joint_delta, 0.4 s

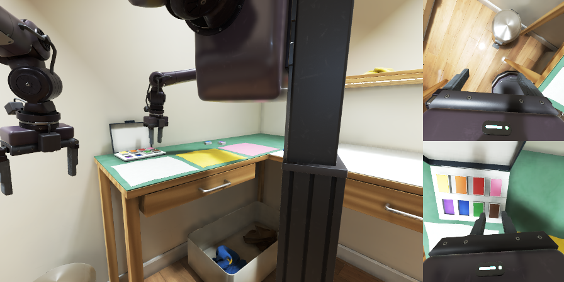R joints 86 41 -98 84 -75 -8 144, 559 -227 868, 12 -3 -99, -20 -98 0, 35. L joints 62 67 -72 116 -80 -20 134, 434 281 872, 18 0 -98, 0 -100 0, 110. Torso joints 725. Base. Camera -93 490 1031, 43 -89 -17, -90 -44 0

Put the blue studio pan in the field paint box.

R524637466564538531256500 L502500501501497502502500 T498 B500500500
